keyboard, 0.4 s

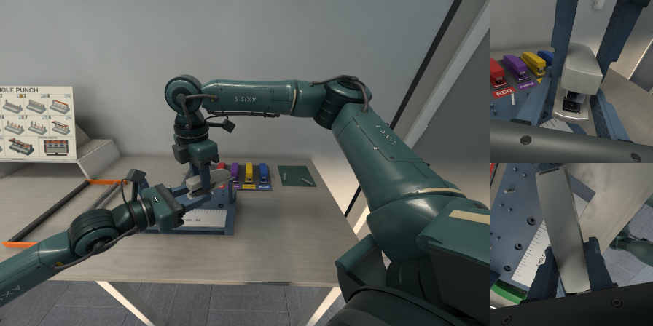R -111 270 322, -1 100 -1, 70 0 -72, 30. L -117 302 316, 70 19 68, 70 0 -72, 48. Base. Camera 1345, 0 55 83, 100 0 0

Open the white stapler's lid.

R> x4 L> w1 x28
